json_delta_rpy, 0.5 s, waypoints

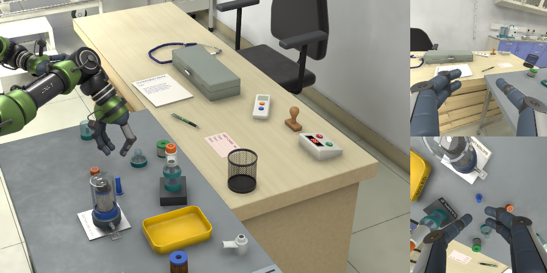R 408 -159 138, 2 1 -100, -49 87 0, 22, tips 0 -20 145, 12 19 147, -12 19 147. L 547 323 143, 85 -49 -21, -50 -86 0, 61, tips 0 40 145, 12 -38 147, -12 -38 147. Camera -187 -1314 976, 51 67 -53, 79 -61 -1

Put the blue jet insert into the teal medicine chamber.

{"right": {"position": {"x": -4.8, "y": -2.4, "z": -40.5}, "rotation": {"roll": -0.8, "pitch": 0.8, "yaw": 0.9}, "grip": 0.18, "thumb": {"thumb_x": 0.0, "thumb_y": 0.5, "thumb_z": 0.4}, "index": {"index_x": 0.0, "index_y": 0.4, "index_z": 0.1}, "middle": {"middle_x": 0.0, "middle_y": 0.4, "middle_z": 0.1}}, "left": {"position": {"x": -1.2, "y": -0.3, "z": -32.1}, "rotation": {"roll": 0.0, "pitch": 0.0, "yaw": -0.1}, "thumb": {"thumb_x": 0.0, "thumb_y": 0.6, "thumb_z": 0.1}, "index": {"index_x": 0.0, "index_y": -0.2, "index_z": 0.2}, "middle": {"middle_x": 0.0, "middle_y": -0.2, "middle_z": 0.2}}}
